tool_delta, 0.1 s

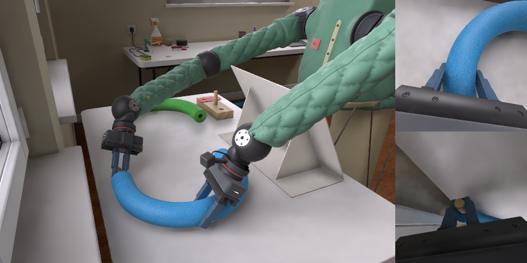R -220 468 704, 1 66 -75, 83 41 37, 16. L 8 471 546, -54 82 -17, -29 1 96, 57. Base. Camera 497, 0 43 90, 100 0 0

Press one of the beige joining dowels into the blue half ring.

R494502507496497497484 L502504501496500505490 B500500500
